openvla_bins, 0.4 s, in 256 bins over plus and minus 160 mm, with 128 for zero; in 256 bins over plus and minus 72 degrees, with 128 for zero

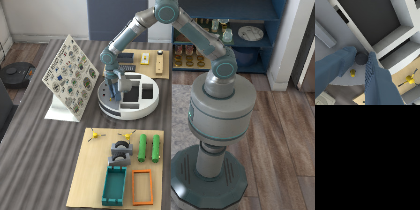R -210 -37 1913, 11 84 54, 60 38 -71, 22. Base. Camera 2103, 2 -74 -67

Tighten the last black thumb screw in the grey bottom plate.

122 129 127 127 190 183 33 128 128 128
